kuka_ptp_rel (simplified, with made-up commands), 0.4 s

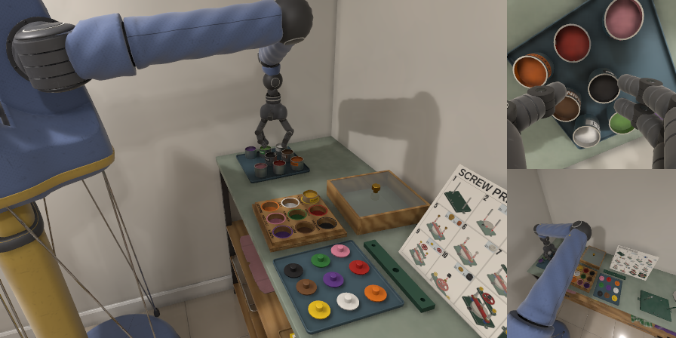R joints 95 24 -115 89 -67 5 30, 822 -111 115, -1 0 -100, -57 82 1, 57, tips 0 -41 176, 15 39 178, -15 39 178. Torso joints 855. Camera -100 -1161 749, 53 70 -47, 77 -63 -6

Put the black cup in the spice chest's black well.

PTP_REL {A1 -1.24, A2 -2.18, A3 0.16, A4 -2.12, A5 0.34, A6 -0.44, A7 -0.13}
GRIP(57.8)
